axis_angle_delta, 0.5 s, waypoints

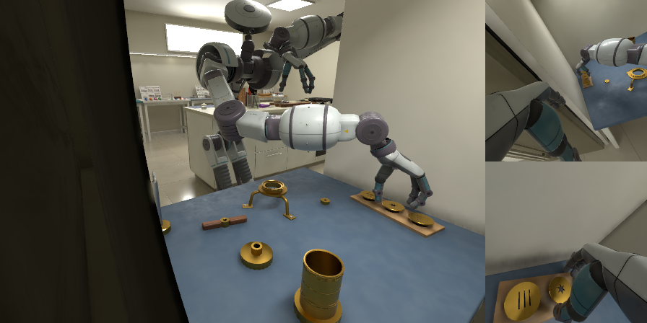R 932 -221 49, -1 0 -100, 86 50 -1, 73, tips 22 12 153, 33 106 155, 9 106 154. L 416 -26 360, 0 0 -100, -100 0 0, 119, tips 21 13 152, 30 -130 154, 6 -130 154. Base. Camera 1041 -1027 398, -65 68 -33, 72 69 1

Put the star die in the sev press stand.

right position: 0.1 0.0 -2.5; rotation: -0.04 -0.98 -0.19 0.3; gripper: 7.5; thumb: 0.0 -0.2 0.0; index: 0.0 0.0 0.0; middle: 0.0 0.0 0.0
left position: 0.0 0.0 0.0
